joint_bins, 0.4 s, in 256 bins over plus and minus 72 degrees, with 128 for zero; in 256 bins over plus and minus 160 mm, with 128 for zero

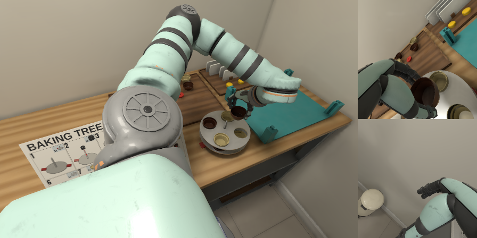R joints 5 90 26 92 -121 99 153, 402 -542 382, 0 0 -100, 100 0 0, 81, tips 13 -10 103, 18 89 104, 3 90 105. L joints 77 77 -90 115 -154 127 -71, 392 382 165, 0 1 -100, 13 -99 -1, 52, tips 13 -6 105, 18 -70 105, 3 -71 105. Torso joints 364. Base. Head 67 48. Camera 35 72 612, 24 61 -75, 92 -39 -3

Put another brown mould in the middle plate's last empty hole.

128 129 129 128 128 129 128 255 128 128 128 128 128 128 128 128 128 129 113 118 122 133 117 145 119 128 128 128 128 128 128 128 128 128 125 128 128 128 128 128
